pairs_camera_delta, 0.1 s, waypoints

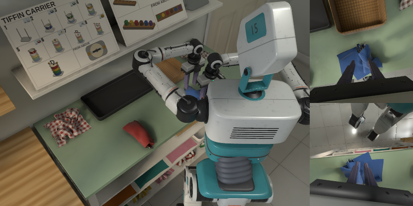R 266 -32 1463, -6 64 77, -89 31 -33, 20. L 200 -105 1530, -1 68 74, 80 -43 41, 50. Base. Camera 1942, 0 -67 -74

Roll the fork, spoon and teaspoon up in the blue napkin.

R: position x=+0 y=+1 z=+0 | L: position x=-1 y=+0 z=+0 rotation rx=+0.0 ry=+0.1 rz=+0.0 | base forward=+0 left=+0 turn_left=+8.3
